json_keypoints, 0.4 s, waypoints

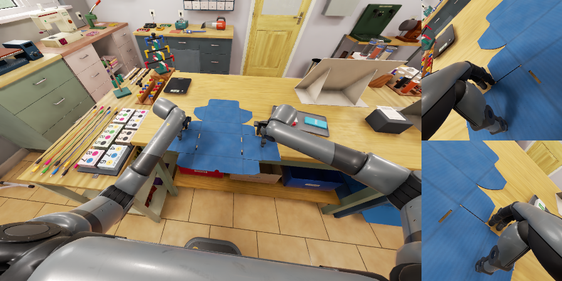R 616 -193 22, -14 -1 -99, 99 0 -14, 72, tips 17 2 124, 27 90 125, 6 91 124, -17 92 121. L 614 216 22, -13 0 -99, -99 -2 13, 74, tips 16 -2 124, 28 -91 125, 6 -94 124, -17 -91 121. Base. Head 7 50. Camera 125 9 562, 64 7 -77, 11 -99 0
{"right": {"points": [633.3, -191.7, 141.0, 570.7, -193.3, 28.8, 661.6, -193.4, 15.7], "thumb": [16.8, 2.1, 124.0], "index": [27.5, 89.8, 125.0], "middle": [5.6, 91.2, 124.5], "ring": [-16.6, 91.6, 121.1]}, "left": {"points": [629.5, 216.0, 140.8, 567.2, 215.5, 28.0, 660.4, 217.2, 15.7], "thumb": [16.3, -2.1, 123.9], "index": [27.6, -91.3, 124.9], "middle": [5.6, -94.0, 124.3], "ring": [-16.6, -91.3, 121.0]}, "base": [0.0, 0.0, 0.000], "head": [0.114, 0.877]}

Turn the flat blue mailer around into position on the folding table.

{"right": {"points": [639.6, -193.5, 162.7, 579.2, -194.8, 50.6, 663.4, -195.8, 37.6], "thumb": [16.8, 5.1, 124.0], "index": [27.5, 86.9, 125.0], "middle": [5.6, 86.5, 124.4], "ring": [-16.6, 86.6, 121.1]}, "left": {"points": [628.6, 210.5, 160.8, 572.7, 211.2, 47.6, 650.2, 211.9, 36.4], "thumb": [16.3, -11.1, 123.9], "index": [26.6, -81.3, 124.9], "middle": [5.6, -82.5, 124.7], "ring": [-15.6, -81.2, 121.0]}, "base": [0.0, 0.0, -0.002]}
